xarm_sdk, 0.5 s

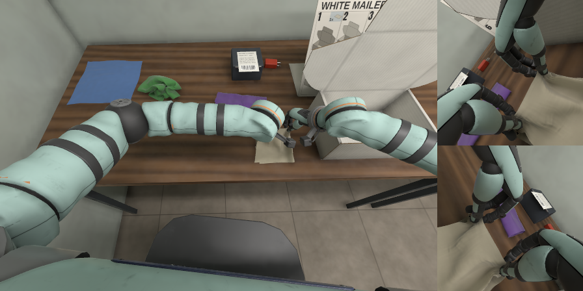R 475 -182 59, -1 0 -100, 89 45 -1, 0, tips 13 43 103, 17 53 104, 2 45 104. L 463 -94 59, 0 0 -100, -97 23 0, 0, tips 16 -42 104, 17 -53 105, 4 -33 99. Base. Head 6 54. Camera 131 6 565, 47 6 -88, 10 -100 -1
right.set_servo_cartesian([475.3, -182.1, 59.0, -179.6, -0.1, 116.9])
right.set_gripper_position(0)
right.move_thumb(13.3, 43.0, 103.4)
right.move_index(17.1, 53.5, 104.3)
right.move_middle(2.5, 44.8, 104.1)
left.set_servo_cartesian([463.1, -93.7, 58.6, 179.8, 0.2, -103.2])
left.set_gripper_position(0)
left.move_thumb(16.1, -42.3, 103.9)
left.move_index(16.9, -53.2, 105.0)
left.move_middle(4.2, -33.0, 99.3)
base.move(0.0, 0.0, 0.0)
head.move(5.6, 54.4)

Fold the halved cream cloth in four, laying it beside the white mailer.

right.set_servo_cartesian([508.8, -178.9, 31.0, -179.8, 0.1, 116.9])
right.move_thumb(17.5, 73.1, 84.0)
right.move_index(16.7, 33.5, 95.6)
right.move_middle(3.9, 36.5, 99.3)
left.set_servo_cartesian([496.7, -89.6, 30.8, 180.0, 0.2, -103.2])
left.move_thumb(18.0, -74.6, 83.0)
left.move_index(16.6, -30.3, 95.3)
left.move_middle(4.6, -32.9, 98.4)
base.move(-0.1, 0.1, 0.0)
